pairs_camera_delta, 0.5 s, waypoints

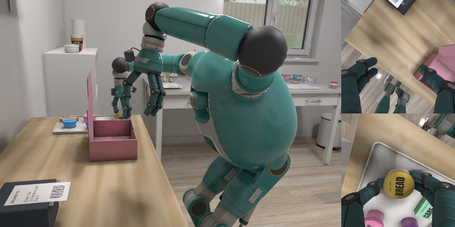R -234 9 1331, -3 96 27, 67 22 -71, 51, tips 0 -34 145, 12 33 146, -12 35 147. L -86 -23 751, -24 96 10, -74 -25 62, 81, tips 0 50 146, 12 -49 147, -12 -49 147. Base. Camera 402, 4 -96 -27

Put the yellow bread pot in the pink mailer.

R: position x=+1 y=-33 z=-30 rotation rx=-0.4 ry=-0.1 rz=+0.5 grip=-15 thumb thumb_x=+0 thumb_y=+9 thumb_z=-1 index index_x=+0 index_y=-6 index_z=+0 middle middle_x=+0 middle_y=-9 middle_z=-1 | L: position x=+1 y=+0 z=+0 rotation rx=-0.2 ry=+0.3 rz=+0.1 grip=-1 thumb thumb_x=+0 thumb_y=+0 thumb_z=+0 index index_x=+0 index_y=+0 index_z=-1 middle middle_x=+0 middle_y=+0 middle_z=-1 | base forward=+0 left=+0 turn_left=+0.0
